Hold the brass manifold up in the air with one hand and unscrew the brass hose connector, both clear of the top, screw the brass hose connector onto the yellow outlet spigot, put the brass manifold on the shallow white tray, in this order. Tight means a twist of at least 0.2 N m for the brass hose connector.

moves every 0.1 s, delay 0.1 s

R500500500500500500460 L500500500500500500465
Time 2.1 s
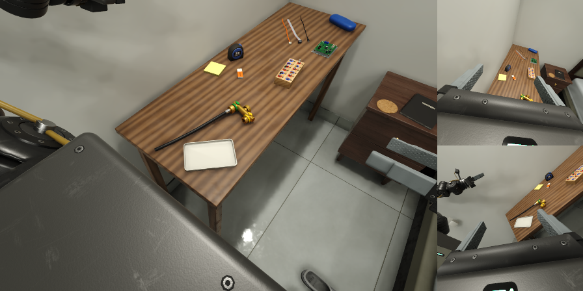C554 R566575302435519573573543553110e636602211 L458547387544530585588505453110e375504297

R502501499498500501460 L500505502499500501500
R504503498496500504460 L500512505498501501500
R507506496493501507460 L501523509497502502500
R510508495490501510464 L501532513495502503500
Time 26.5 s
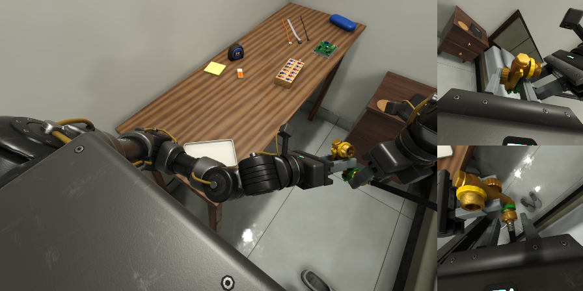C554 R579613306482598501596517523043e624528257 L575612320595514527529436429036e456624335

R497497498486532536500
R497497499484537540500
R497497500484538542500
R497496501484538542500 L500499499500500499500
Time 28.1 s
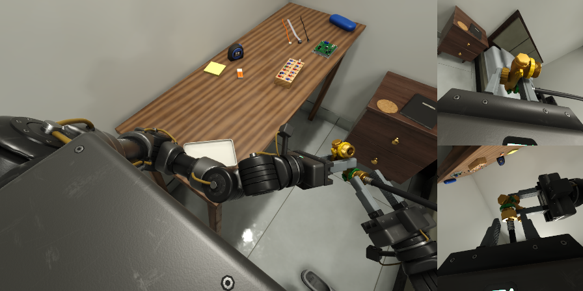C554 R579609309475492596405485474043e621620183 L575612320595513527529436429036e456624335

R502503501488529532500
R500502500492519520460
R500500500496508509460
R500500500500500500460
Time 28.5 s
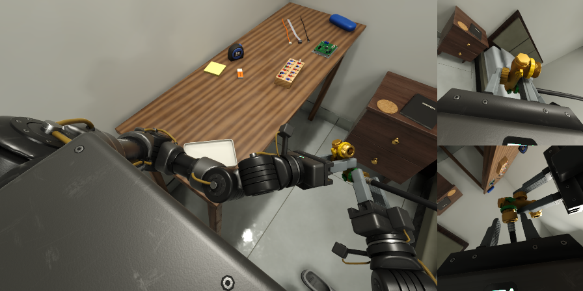C554 R580611309510504599414450510043e596637186 L575612320595513527529436429036e456624335

R500500500502495495462
R499500500504491489500
R497498500507485483500
R496499499509480477500
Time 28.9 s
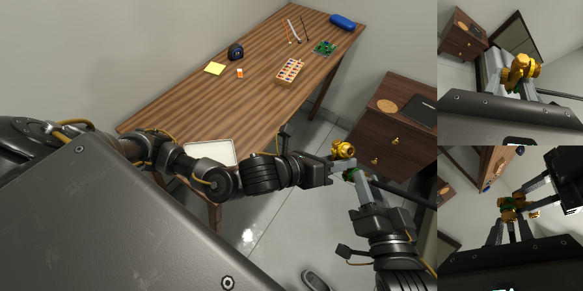C554 R580610310501499600409458501030e600635185 L575612320595513527529436429036e456624335

R496499499511475472500
R496500498512472469500e552459505
R495500498513470467500
R495500498513470467500
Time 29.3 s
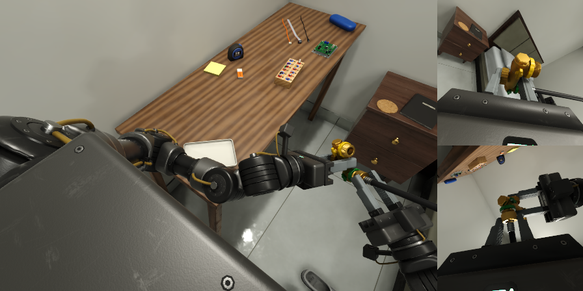C554 R578610309464489593407497463030e619621184 L575612320595513527529436429036e456624335

R496500498513471467500
R496501498512471467500
R497501498513471467500
R498502498513471467500
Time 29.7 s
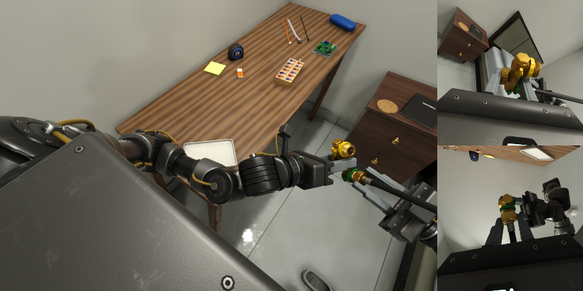C554 R577610308427500568439544434030e634606194 L575612320595513528529436429036e456625334

R498502498513471467500
R498502498513471467500
R498502498513471467500
R499502498513470466500
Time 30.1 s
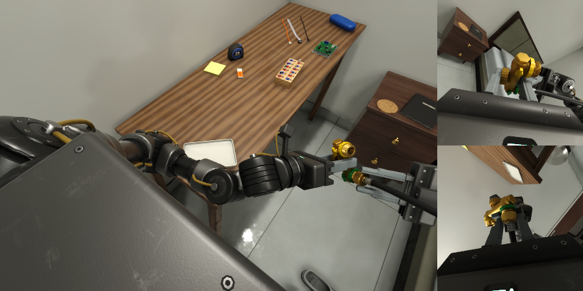C554 R577611307411527537493572431030e643586213 L575612320595513528529436429036e456625334

R500503498514470466500
R501503499514470466500e492434551
R501503499514470467500
R502502499513470467500
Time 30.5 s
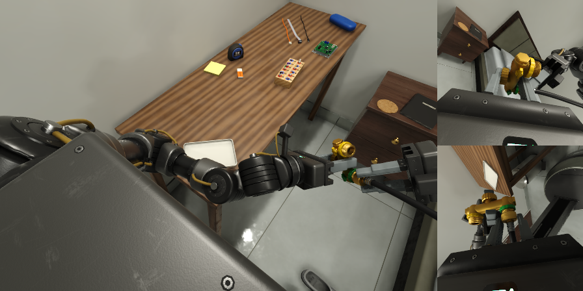C554 R577612306419557512545574451030e642562234 L575612320595513527529436429036e456625334

R502502499514470467500
R503501499514470467500
R503501499514470467500
R503500499513472470500
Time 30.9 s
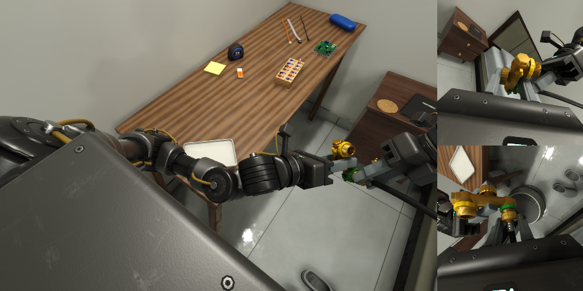C554 R578613306456590498590544497030e634539249 L575612320595513527529436429036e456624334

R503499500511476474500
R502499500508481480500
R502499500506486485500
R501499500504491491500
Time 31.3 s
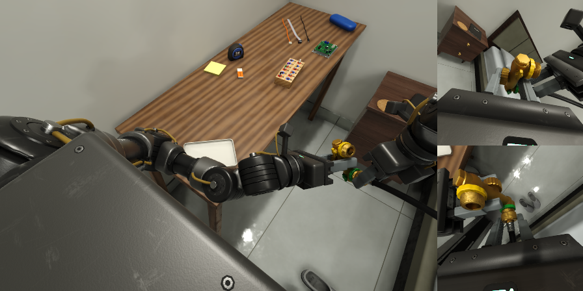C554 R580613306489599503595509530030e624527257 L575611320596513527528436429036e456624335

hold
hold
R500499499500499500500
hold
hold
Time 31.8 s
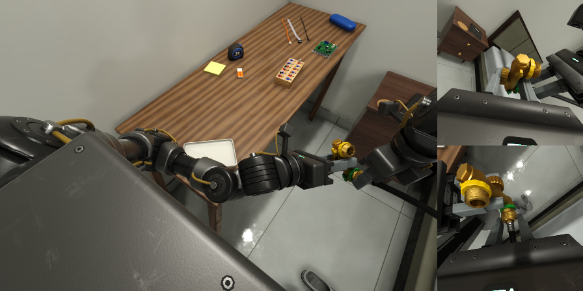C554 R580613306495600505593503536030e621524258 L575611320595513527529436429036e456624335

hold
R499500500500501501513
R499501501499502502500
R499501501498505506500
R499500499496509511500
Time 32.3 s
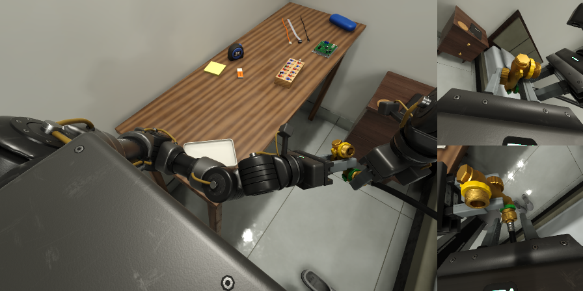C554 R580613306493600504594505534043e621525259 L574612320595513527529436429036e456624335

R499499498493516518500
R498498497490522525500
R497498498487529532500
R497497499485534538500
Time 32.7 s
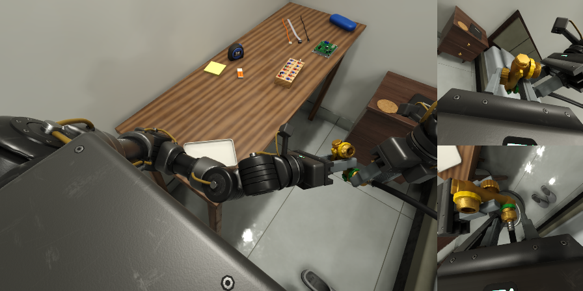C554 R579613305467594498594533508043e628532254 L575612320595513527529436429036e456624335

R497497500484537541500
R497496500483538542500
R497496501483537541500e521570447
R498496502483538542500e515574440
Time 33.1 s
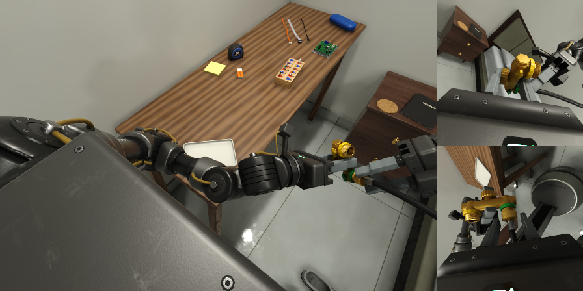C554 R577611306423563509554572456043e640554239 L574612320595513527529436429036e456624335

R498496502484538542500
R500497502484538542500
R501496502484538542500
R501496503484539542500
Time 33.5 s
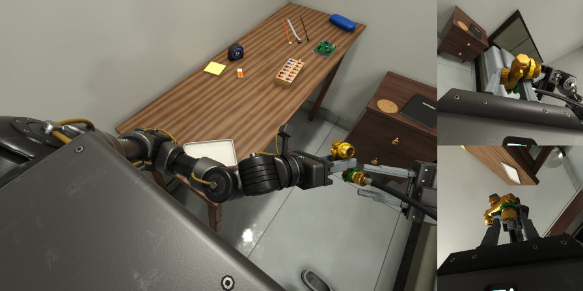C554 R577611307412521543481568429043e644583214 L574612320595513527529436429036e456624335

R501496503484539542500
R502497503484539543500e463555447
R503497503484538542500
R503498503484539542500
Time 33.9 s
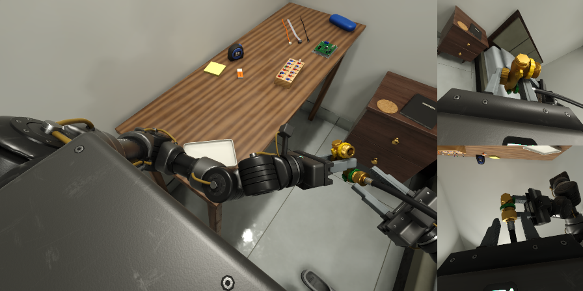C554 R579610308443493582419522446043e633608191 L575612320595513527529436429036e456624335

R503499503484539542500
R503501503484538542500
R502502502487531535500
R501503501490524526460
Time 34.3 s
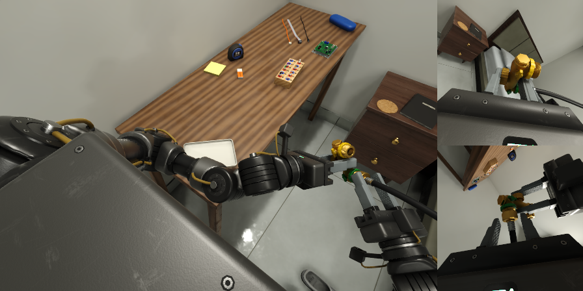C554 R580610309495496600407464494043e612628183 L575612320595513527529436429036e456624335

R500502500494513513460
R499500500498504504460
R499498499502497497460
R500499499503493492500
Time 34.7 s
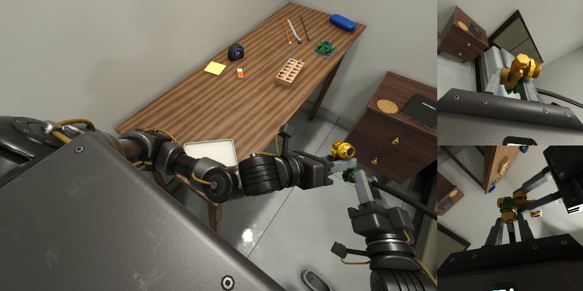C554 R580611309510503599414450510030e595638186 L575612320595513527529436429036e456624335

R498499500506488486500
R497498500508483481500 L499499500
R496498499510477474500
R495499499512472469500
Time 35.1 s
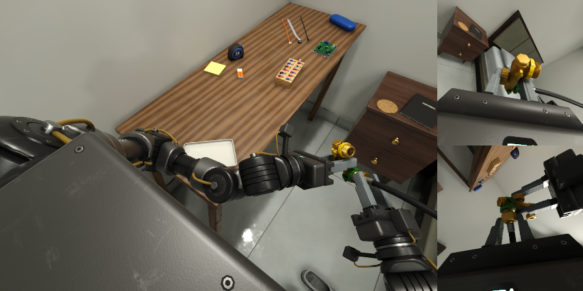C554 R580610309491494599406469489030e607631183 L575612320595513527529436429036e456624335

R495499498513470467500
R495500498513470467500
R495500498513470467500e540459525
R495501497513470467500
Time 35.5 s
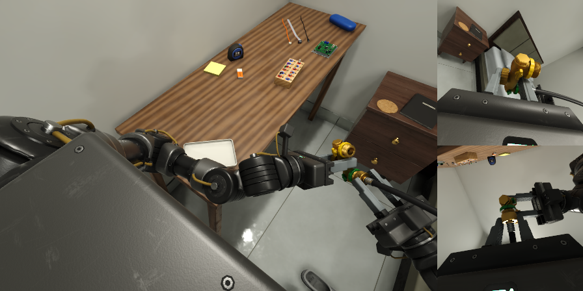C554 R578610309448491585415516450030e626616186 L575612320595513528529436429036e456625334

R496501497513471467500
R497501497512471467500
R498501498513471467500
R498502498513470467500
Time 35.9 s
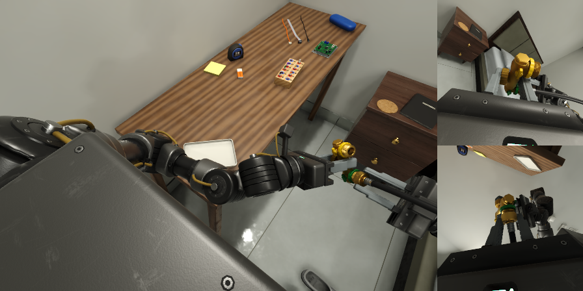C554 R577611308418508557458557430030e638599200 L575612320595513528529436429036e456625334

R498502498513471467500
R499502498513470466500
R500502498513470466500
R501503498513470467500
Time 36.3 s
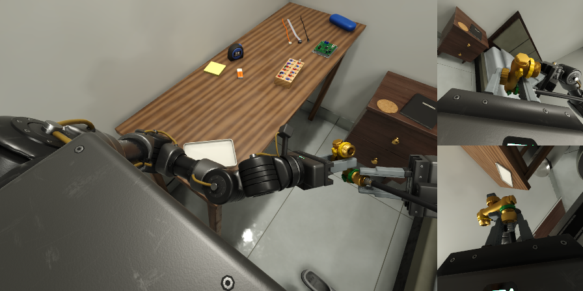C554 R577612306412540525517576437030e644577221 L575612320595513528529436429036e456625334

R501503499513471467500
R502503499514470466500
R502502499514470466500e478441539
R503502499514470467500
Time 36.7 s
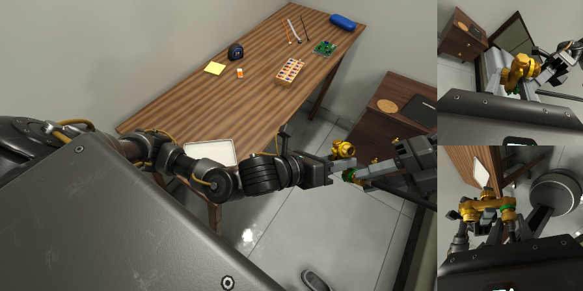C554 R578613306433574503570565470030e640553240 L575612320595513527529436429036e456624334

R503501499513471467500
R504500499513471468500
R504499499512474471500
R503499499510478476500
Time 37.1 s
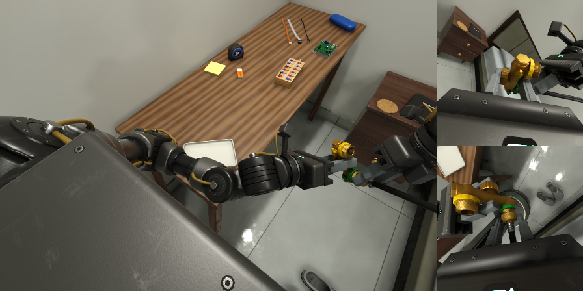C554 R579613305472596499595528513030e630533252 L575612320596513527528436429036e456624335

R502499500507483483500
R502499500505488488500
R501499500503493494500
hold
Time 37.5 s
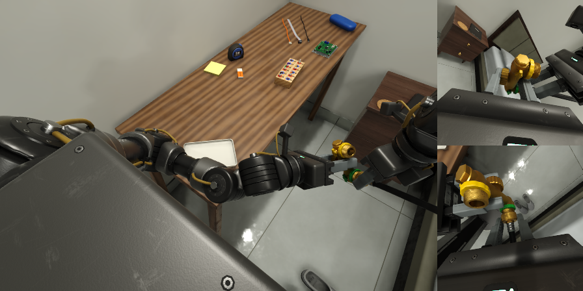C554 R580613306494600505594504535030e622525258 L575612320595513527529436429036e456624335

R500499499
hold
hold
R499500500500500501513
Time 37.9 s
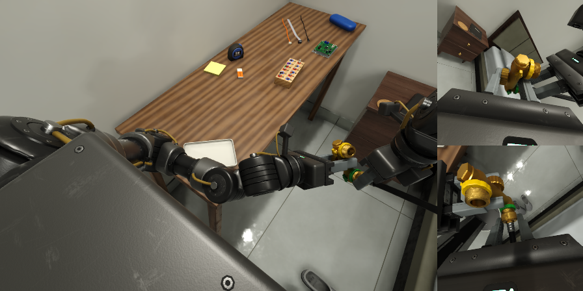C554 R580613306495600505593503536030e621524258 L575612320595513527529436429036e456624334

R499501500499502502500
R498500500497505506500
R498500499496509511500
R498499499493516518500
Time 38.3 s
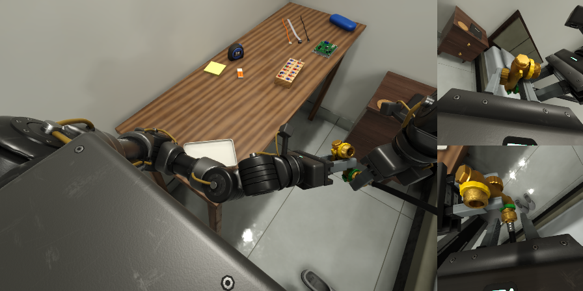C554 R580613306490599503595508531043e622525258 L575612320595513527529436429036e456624335

R498499498490523525500
R498498498487530532500
R497497499485534538500
R496497500484537541500
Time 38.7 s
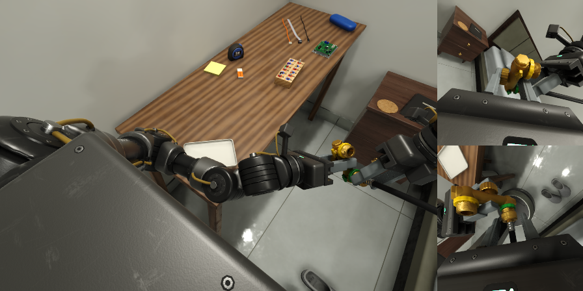C554 R579613305455590498589544495043e631535251 L575612320595513527529436429036e456624335

R497497500484538542500
R497497501483538542500
R498496502483538542500e515574440
R498496502484538542500
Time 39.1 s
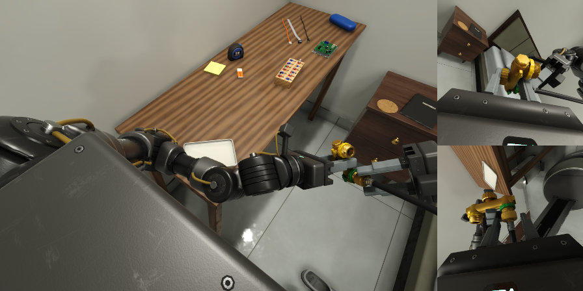C554 R577611306417553516538575446043e642561233 L575612320595513527529436429036e456624335

R499496502484538543500
R500496502484538542500
R501496503484538542500
R502496503484539542500
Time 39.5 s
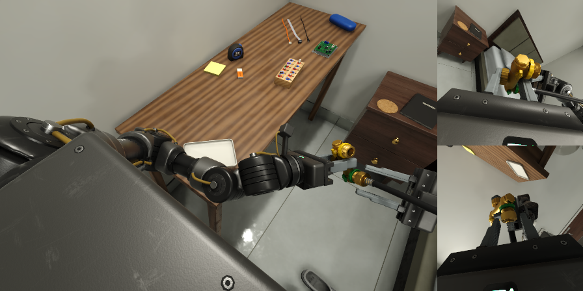C554 R577610307416512553463560429043e642590208 L574612320595513527529436429036e456624335

R503496503484539543500
R503497503484539543500e458551457
R503498503484539543500
R503499503484540543500
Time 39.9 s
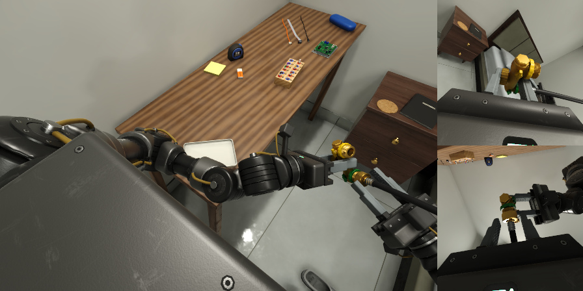C554 R579610308454491589411508455043e629612187 L575612320595513527529436429036e456624335

R503500502484539542500
R502501501487532534500
R501502500490523526460
R501502500494513514460
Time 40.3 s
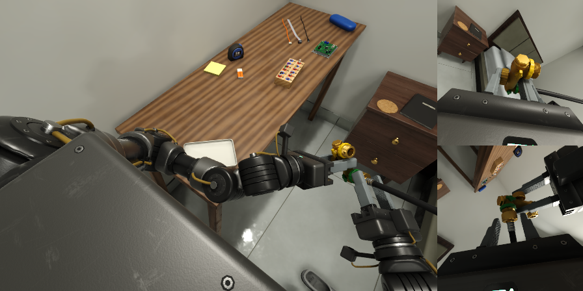C554 R580610309503499600410456503043e605632184 L575612320595513527529436429036e456624335

R500500500498504505460
R500499500501497497467
R499499500503493492500
R498499499506488486500
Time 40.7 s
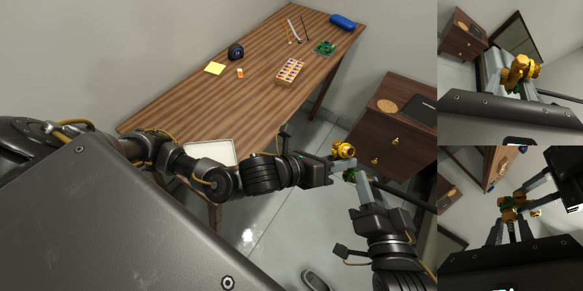C554 R580610309507502600413452507030e597637186 L575612320595513527529436429036e456624335

R497499499508483481500
R496498499510477474500
R496499499512473470500e553459501
R495499499513470467500
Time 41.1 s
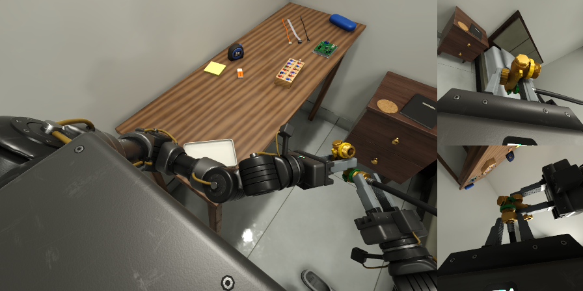C554 R579610309480492598404480479030e613627182 L575612320595513527529436429036e456624335

R495500498513470467500
R495500498513471467500
R496500498513471468500
R497501498512471468500
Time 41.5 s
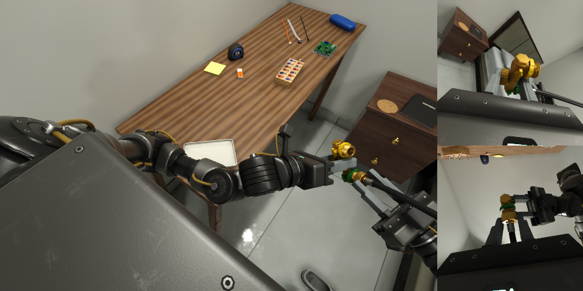C554 R578610308439493579423528443030e630611189 L575612320595513528529436429036e456625334

R497501498513471467500
R498501498513471467500
R498502498513471467500 L499499499500501500500
R498502498513471467500
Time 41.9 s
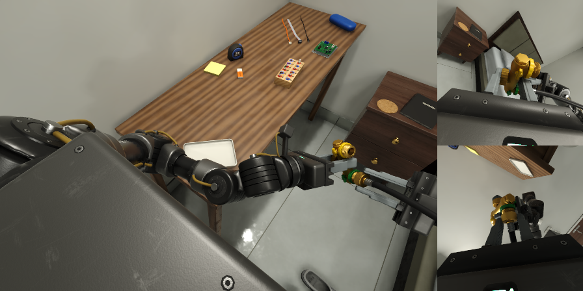C554 R577611307414515548471564429030e641594205 L575612320595513528529436429036e456625334

R499502498513471467500
R499502498514470466500
R500502499514470466500
R501503499514470467500e488437548 L499499500500501501500
